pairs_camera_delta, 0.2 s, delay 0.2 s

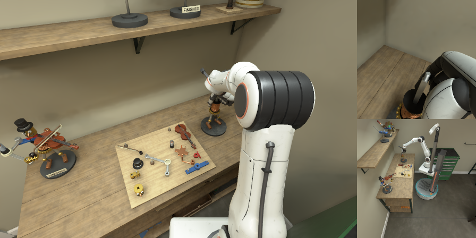R 226 -102 954, -17 44 88, 88 -33 34, 44, tips 21 21 176, 21 110 178, 9 61 99, -14 58 87, -31 56 78. Base. Head 0 45. Camera 803, 0 -71 -71

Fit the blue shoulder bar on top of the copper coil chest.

position x=+1 y=+0 z=-4 rotation rx=-0.1 ry=+1.1 rz=+1.1 grip=+1 thumb thumb_x=+1 thumb_y=+1 thumb_z=+0 index index_x=+0 index_y=+1 index_z=+0 middle middle_x=-1 middle_y=+1 middle_z=+7 ring ring_x=+0 ring_y=+0 ring_z=+4 little little_x=+1 little_y=+0 little_z=+4
